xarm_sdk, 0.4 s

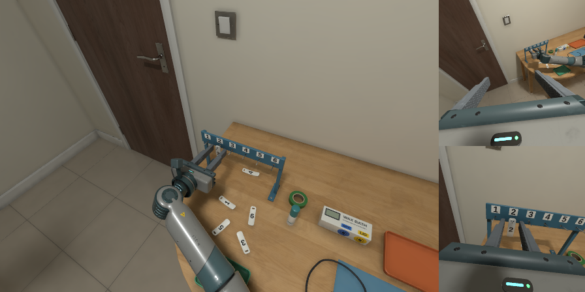R 614 -617 162, 56 -81 -17, -82 -57 0, 40. L 565 52 500, 37 -79 -48, -92 -38 -10, 128. Camera 146 -430 692, 65 -27 -71, -44 -90 -5
right.set_servo_cartesian([613.6, -616.6, 162.4, -179.4, -80.0, -56.0])
right.set_gripper_position(263)
left.set_servo_cartesian([565.4, 51.7, 499.9, -168.6, -60.8, -77.8])
left.set_gripper_position(850)

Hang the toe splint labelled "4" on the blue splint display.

right.set_servo_cartesian([587.8, -597.8, 153.4, -181.3, -78.7, -53.4])
right.set_gripper_position(524)
left.set_servo_cartesian([565.3, 51.9, 499.9, -168.5, -60.8, -77.9])
